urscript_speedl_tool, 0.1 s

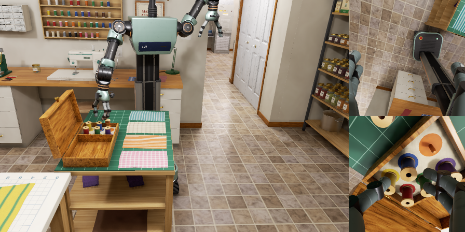R -391 616 1396, -13 97 -18, 82 0 -57, 47, tips 0 -33 146, 12 31 147, -12 32 147. L 244 211 1856, 0 100 0, -95 0 -30, 126, tips 0 75 145, 12 -74 147, -12 -74 147. Base. Camera 1582, 1 40 92, 100 -3 0

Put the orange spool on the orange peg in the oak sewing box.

speedl(in_tool([0.109, -0.037, -0.010, -0.12, -0.01, -0.52]), a=5) # right
rq_move(159) # right
set_thumb([0.000, 0.000, 0.000]) # right
set_index([0.000, 0.000, 0.000]) # right
set_middle([0.000, 0.000, 0.000]) # right
speedl(in_tool([0.000, 0.000, 0.000, 0.00, 0.00, 0.00]), a=5) # left
rq_move(0) # left
set_thumb([0.000, 0.000, 0.000]) # left
set_index([0.000, 0.000, 0.000]) # left
set_middle([0.000, 0.000, 0.000]) # left
set_base([0.000, 0.000, 0.00])
